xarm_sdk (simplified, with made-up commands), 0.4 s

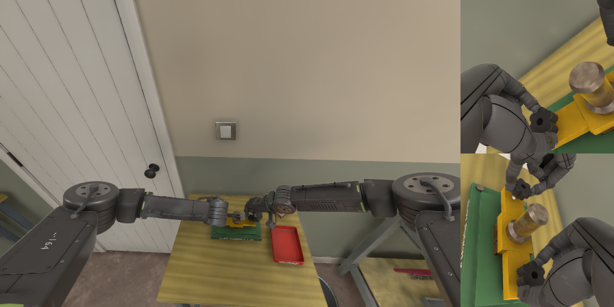R 518 -71 78, 0 0 -100, 56 83 0, 10, tips 13 23 104, 12 57 105, 6 36 55, -8 33 51, -17 33 46. L 519 54 78, 0 0 -100, -99 -13 0, 11, tips 13 -23 104, 13 -56 105, 5 -37 55, -8 -34 50, -17 -33 45. Base. Camera 143 3 671, 81 3 -59, 4 -100 0
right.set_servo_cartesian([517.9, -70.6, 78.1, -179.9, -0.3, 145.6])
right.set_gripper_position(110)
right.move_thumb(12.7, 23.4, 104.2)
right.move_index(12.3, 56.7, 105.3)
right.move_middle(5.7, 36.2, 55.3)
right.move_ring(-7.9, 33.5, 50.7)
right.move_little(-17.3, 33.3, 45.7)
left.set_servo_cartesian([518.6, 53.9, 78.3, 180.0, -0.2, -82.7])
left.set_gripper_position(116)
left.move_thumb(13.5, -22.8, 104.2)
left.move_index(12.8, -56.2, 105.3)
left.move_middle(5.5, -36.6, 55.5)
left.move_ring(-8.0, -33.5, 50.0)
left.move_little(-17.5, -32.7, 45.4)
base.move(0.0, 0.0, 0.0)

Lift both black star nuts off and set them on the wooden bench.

right.set_servo_cartesian([518.9, -70.9, 81.5, -180.1, -0.2, 146.5])
right.set_gripper_position(0)
right.move_thumb(13.7, 32.4, 102.2)
right.move_index(14.3, 46.7, 102.3)
right.move_middle(5.7, 37.3, 53.3)
right.move_ring(-7.9, 34.4, 48.2)
right.move_little(-17.7, 34.2, 43.5)
left.set_servo_cartesian([518.3, 53.9, 81.1, 180.2, 0.0, -81.5])
left.set_gripper_position(0)
left.move_thumb(14.7, -34.7, 101.0)
left.move_index(14.8, -42.0, 101.4)
left.move_middle(5.5, -36.6, 54.0)
left.move_ring(-8.0, -34.5, 48.0)
left.move_little(-17.5, -33.6, 43.4)
base.move(0.0, -0.2, 0.0)
